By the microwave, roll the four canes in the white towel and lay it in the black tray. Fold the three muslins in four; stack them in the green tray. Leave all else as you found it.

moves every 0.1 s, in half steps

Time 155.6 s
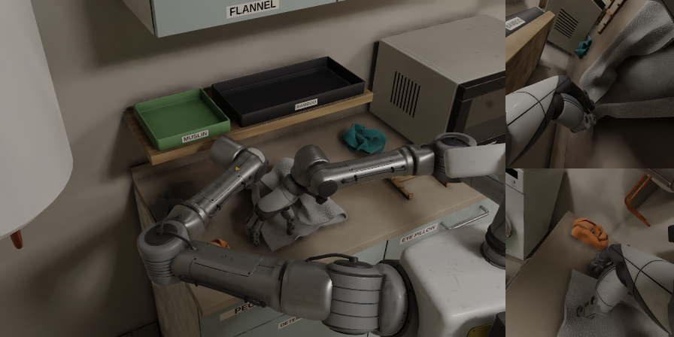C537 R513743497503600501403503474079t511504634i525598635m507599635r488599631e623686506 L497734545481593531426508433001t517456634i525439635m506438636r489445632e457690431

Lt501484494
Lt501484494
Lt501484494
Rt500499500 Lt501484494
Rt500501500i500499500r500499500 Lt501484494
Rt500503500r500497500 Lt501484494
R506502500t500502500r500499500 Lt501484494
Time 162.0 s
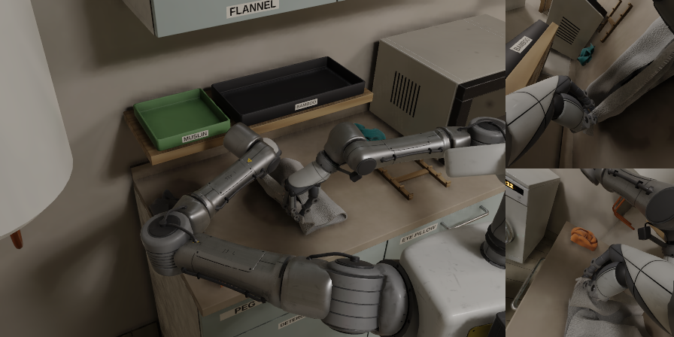C537 R531726501497600499402497479000t518549632i528561636m506561635r489555631e644679512 L506725545480593531426506434001t517456634i525439635m506438636r489445632e458687435

R532476500499502504500t504531482 L534472498t501484494
R532478500t504531482e530486503 L534474498t501484494
R534478500499502502500t504531482 L535474501499500502500t501484494
R534476500499502502500t504531482 L538474500t501484494
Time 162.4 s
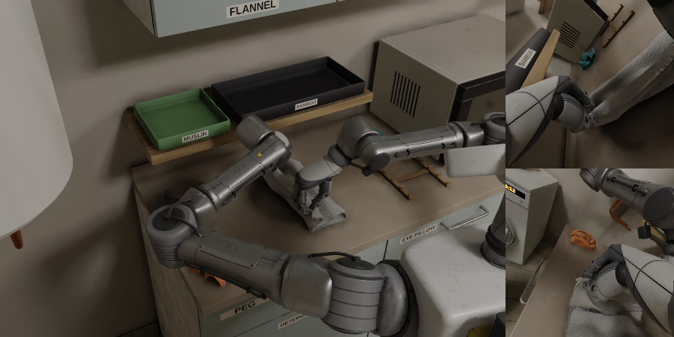C537 R537722501495600499402495480000t518549632i528561636m506561635r489555631e651676513 L513720545478593531426505433001t517456634i525439635m506438636r489445632e460686439

R537476501499502504500t504531482 L540476500499500502500t501484494
R539476502499502504500t504531482 L542474501499500504500t501484494
R542474501499502504500t504531482 L546474502497500503500t501484494
R542476501499502504500t504531482 L546474500497500503500t501484494
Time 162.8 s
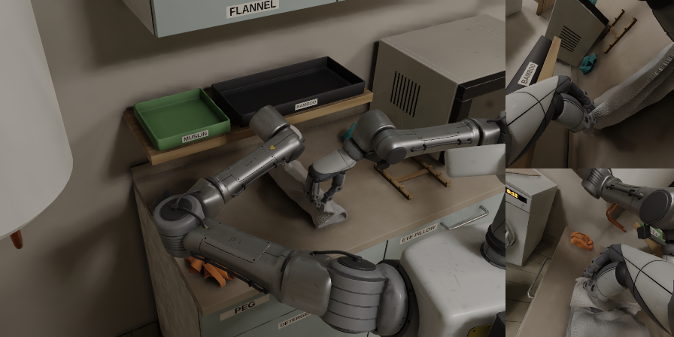C537 R545717502492600498402492482000t518549632i528561636m506561635r489555631e660675513 L521715546477593529426503433001t517456634i525439635m506438636r489445632e463684444

R540478500t504531482 L542478499t501484494
R534480500499502502500t504531482 L538480500497500503500t501484494
R526484498t504531482 L529484501t501484494
R519490500499502502500t504531482 L521488500t501484494
